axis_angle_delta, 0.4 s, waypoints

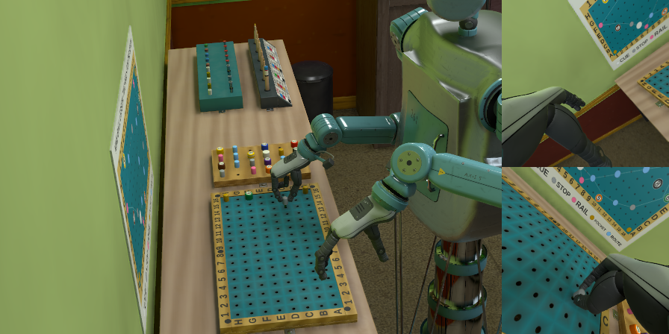R 359 -312 55, 6 -1 -100, 97 -25 6, 3, tips 15 34 124, 16 59 126, 7 44 64. L 416 344 328, 0 0 -100, -100 0 0, 96, tips 15 12 123, 21 -106 124, 4 -106 125. Base. Camera 815 1382 1189, -18 -84 -51, -97 25 -6

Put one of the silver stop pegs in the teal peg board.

right position: 0.0 0.0 -0.7; gripper: 0.0; thumb: 0.1 0.7 -0.2; index: 0.1 -0.8 -0.2; middle: 0.0 0.0 0.0
left position: 0.0 0.0 0.0
base: 0.0 0.0 0.0
